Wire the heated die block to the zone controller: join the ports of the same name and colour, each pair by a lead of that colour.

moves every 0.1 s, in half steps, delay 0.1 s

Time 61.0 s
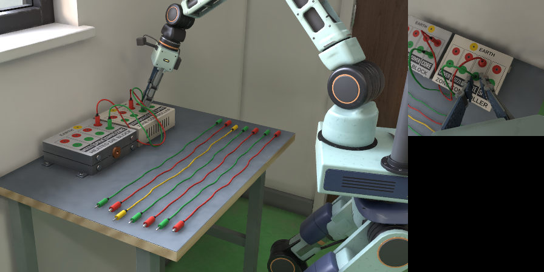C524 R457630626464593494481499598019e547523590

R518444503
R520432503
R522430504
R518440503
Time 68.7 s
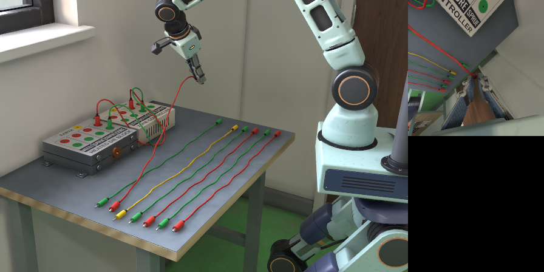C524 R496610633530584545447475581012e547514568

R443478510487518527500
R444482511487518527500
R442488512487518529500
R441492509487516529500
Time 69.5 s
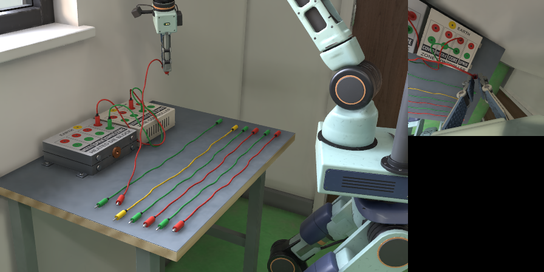C524 R469603638498598520484480597012e544520580

R445512509487518529500
R451524509487518527500
R460534508487518529500
R468544505487518529500
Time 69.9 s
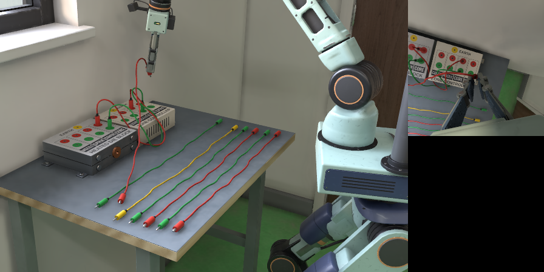C524 R459606639482598512499487599012e544522584

R480554507488518525500
R490560505489514522500
R497556503492510516500
R499546502496506509500
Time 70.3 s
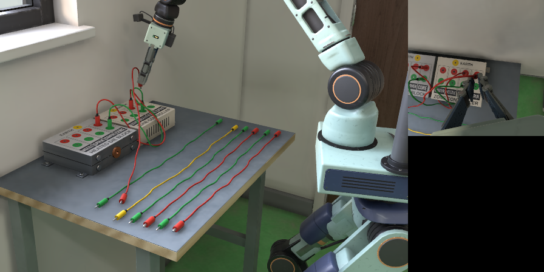C524 R453617640465593507513498599012e546523589

R500536500499502504500
R500524500
R500512500
R500506500
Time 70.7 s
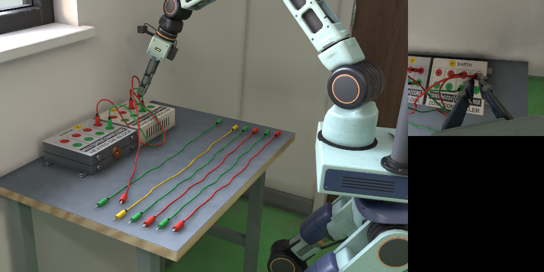C524 R453625641461592506516501599012e546525592

hold
hold
R500500500
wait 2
R500506500
R500512500501500503500
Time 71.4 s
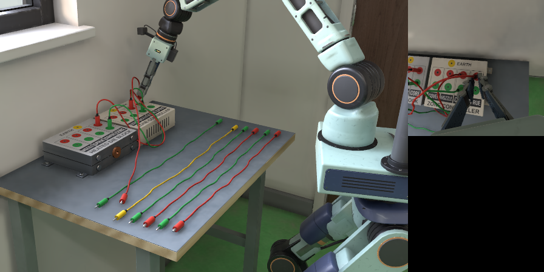C524 R453626641461592506516501599012e546525592

R498514499
R498512499
R500514500
R502518501
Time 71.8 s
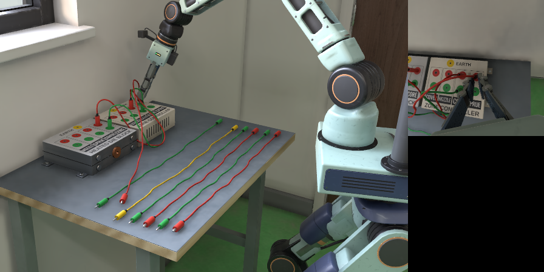C524 R453629641460591506516500599012e546526593

R502522501
R503526499
R504530500
R504530500
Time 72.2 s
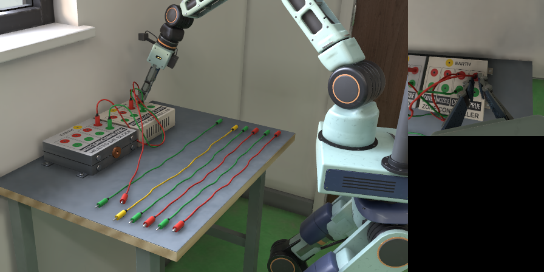C524 R453631641459591506515500599013e546526594

R504530500
R504528500
R502514501
R500502500
